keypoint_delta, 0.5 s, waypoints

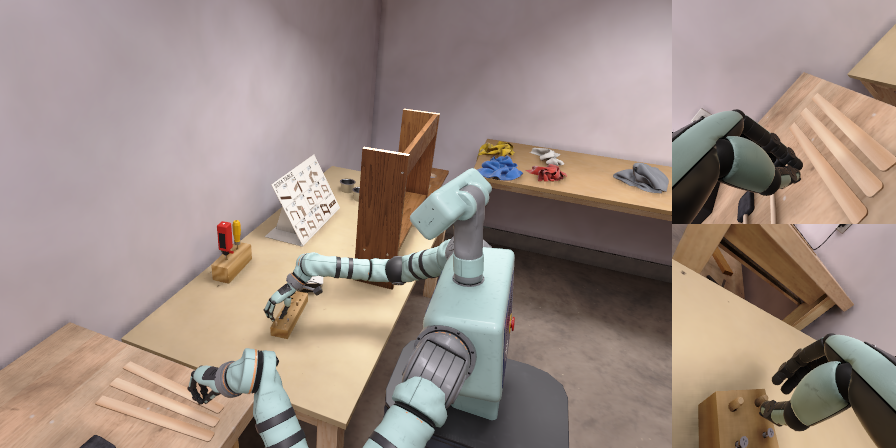R -151 998 1204, -14 99 -8, -86 -16 -49, 19, tips 13 24 104, 17 55 105, 3 55 105. L -240 786 686, -24 97 10, 89 26 -38, 0, tips 11 -35 104, 19 -42 105, 3 -42 105. Base. Camera 1787, 2 47 88, 100 -4 0

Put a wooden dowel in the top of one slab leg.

R500519501497500497505501501t500500499m500499500 L500500500500500500500500500t501497499i500501500m500502499 B500500500
